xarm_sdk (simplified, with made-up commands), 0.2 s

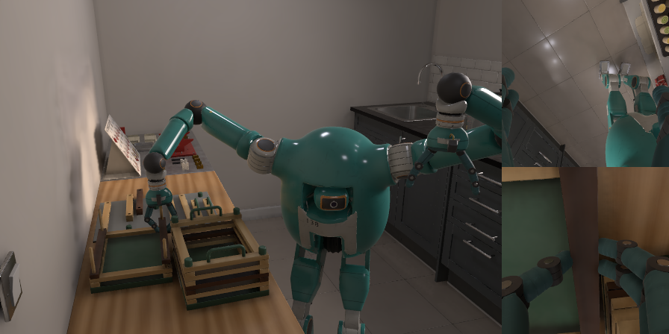R 275 -545 883, 2 6 -100, -51 86 4, 20, tips 0 -19 144, 12 17 146, -12 18 146. L 399 313 1169, 0 0 -100, 0 -100 0, 126, tips 0 75 145, 12 -74 147, -12 -74 147. Base. Camera 1504 189 1552, -90 -30 -31, -31 95 -2
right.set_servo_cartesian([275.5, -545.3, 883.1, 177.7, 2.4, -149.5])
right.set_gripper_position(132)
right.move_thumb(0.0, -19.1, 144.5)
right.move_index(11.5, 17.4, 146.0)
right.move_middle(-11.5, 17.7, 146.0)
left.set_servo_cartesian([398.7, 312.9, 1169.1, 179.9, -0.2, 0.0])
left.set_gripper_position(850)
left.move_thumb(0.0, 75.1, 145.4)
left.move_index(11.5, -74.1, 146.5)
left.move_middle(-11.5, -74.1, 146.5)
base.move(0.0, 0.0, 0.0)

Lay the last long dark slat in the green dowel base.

right.set_servo_cartesian([275.5, -545.3, 867.1, 177.7, 2.7, -149.6])
right.set_gripper_position(32)
right.move_thumb(0.0, 8.0, 131.4)
right.move_index(11.5, -6.4, 135.2)
right.move_middle(-11.5, -4.5, 136.6)
left.set_servo_cartesian([398.6, 313.1, 1168.8, 179.9, -0.1, 0.0])
base.move(-0.1, 0.0, 0.0)
